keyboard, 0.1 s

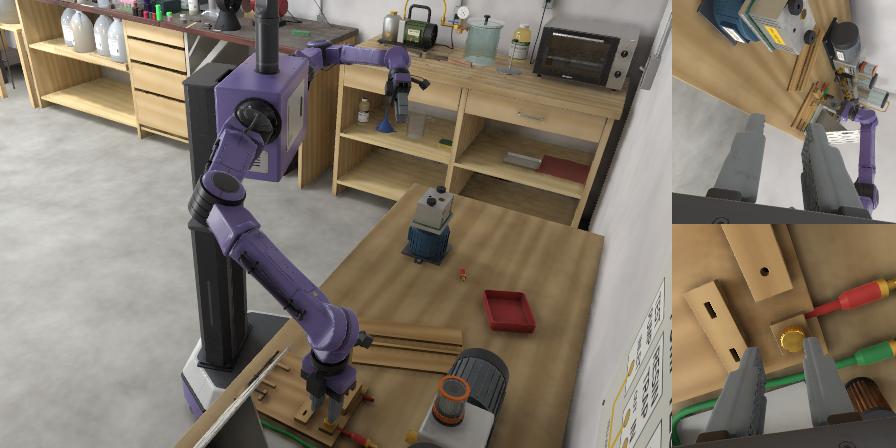R 31 870 716, 0 100 0, 78 0 -62, 31. L 237 603 1600, 5 57 -82, 5 -82 -57, 30. Base. Camera 934, 3 53 85, 100 -6 0

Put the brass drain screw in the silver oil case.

R> d1 f8 s1
